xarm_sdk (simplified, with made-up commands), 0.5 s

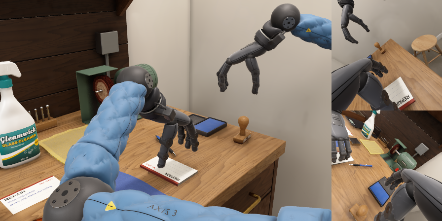R 559 -300 155, 0 0 -100, 94 34 0, 73, tips 16 2 124, 28 91 124, 6 91 125, -17 92 121. L 553 -23 59, 1 -2 -100, 0 100 -2, 90, tips 17 7 124, 28 -100 125, 6 -100 125, -17 -100 121. Camera 108 479 424, 65 -68 -36, -73 -69 -2
right.set_servo_cartesian([559.3, -300.2, 154.6, -179.9, 0.0, 109.8])
right.set_gripper_position(646)
right.move_thumb(16.5, 1.6, 123.8)
right.move_index(27.6, 90.9, 124.5)
right.move_middle(5.6, 91.3, 124.8)
right.move_ring(-16.6, 91.7, 121.2)
left.set_servo_cartesian([552.9, -23.5, 58.5, -179.0, 0.3, -179.9])
left.set_gripper_position(797)
left.move_thumb(16.9, 6.6, 123.7)
left.move_index(28.4, -99.5, 124.7)
left.move_middle(5.6, -100.3, 124.5)
left.move_ring(-17.4, -100.3, 121.1)

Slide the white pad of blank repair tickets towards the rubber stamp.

right.set_servo_cartesian([559.3, -300.1, 154.6, -179.9, 0.1, 109.8])
right.set_gripper_position(647)
right.move_thumb(16.7, 1.9, 123.8)
right.move_index(27.9, 91.2, 124.9)
right.move_middle(5.6, 90.7, 124.5)
right.move_ring(-17.1, 91.9, 121.2)
left.set_servo_cartesian([553.9, -23.3, 38.2, -179.0, 0.2, -180.4])
left.set_gripper_position(792)
left.move_thumb(17.1, 6.1, 123.1)
left.move_index(28.8, -99.5, 125.2)
left.move_middle(5.6, -100.8, 124.5)
left.move_ring(-17.8, -100.6, 121.1)
